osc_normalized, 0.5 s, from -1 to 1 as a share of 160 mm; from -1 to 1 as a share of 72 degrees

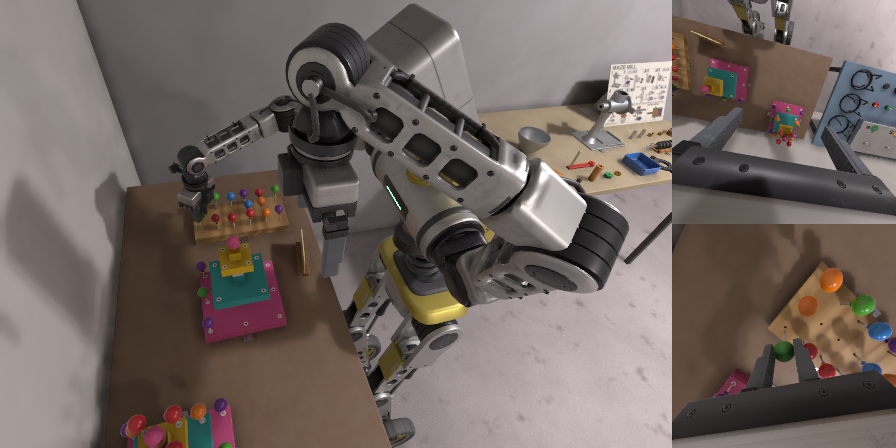R 526 -374 114, 6 -6 -100, -60 -80 1, 26. L 345 209 606, 0 0 -100, 0 100 0, 110. Base. Camera 451 530 962, -27 -65 -71, -95 29 9

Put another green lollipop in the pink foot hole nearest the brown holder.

[-0.193, 0.413, 0.168, 0.026, 0.006, -0.240, 0.58, 0.000, 0.000, 0.000, 0.000, 0.000, 0.000, -1.00, 0.000, 0.000, 0.000]
